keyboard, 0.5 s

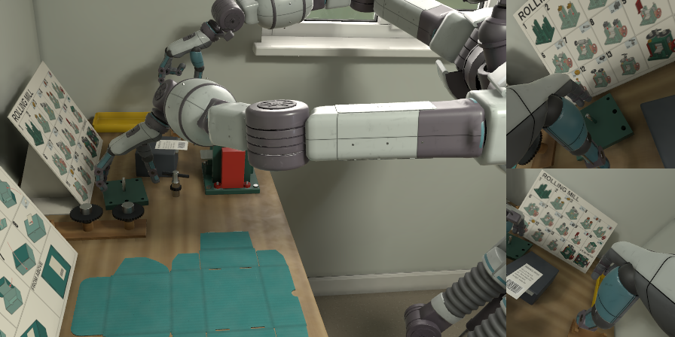R -195 553 1570, -13 99 -3, -98 -13 -15, 48, tips 21 11 153, 21 104 154, 8 54 93. L -288 711 1253, -1 100 0, 94 1 33, 115, tips 21 10 153, 33 -126 154, 9 -125 155. Base. Camera 758, 2 47 88, 100 -5 0

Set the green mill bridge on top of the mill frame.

R> x1 L> a5 f2 s1 z4
